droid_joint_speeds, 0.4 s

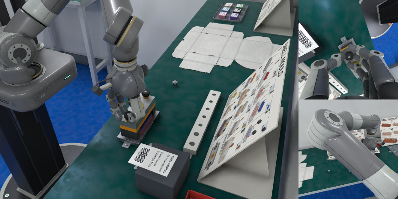R joints -65 52 -89 119 27 91 133, 485 8 112, -7 4 -100, -88 46 8, 21, tips 0 -20 175, 30 7 173, 0 24 178, -30 7 173. Torso joints 667. Camera 870 -524 670, -40 68 -61, 88 47 -5

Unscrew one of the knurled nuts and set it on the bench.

[-0.01, -0.54, 0.38, -0.01, -0.37, -0.62, -1.44, 0.96, 0.000, -0.021, 0.010, 0.000, 0.012, 0.004, 0.000, 0.013, 0.005, 0.000, 0.013, 0.004, 0.003]
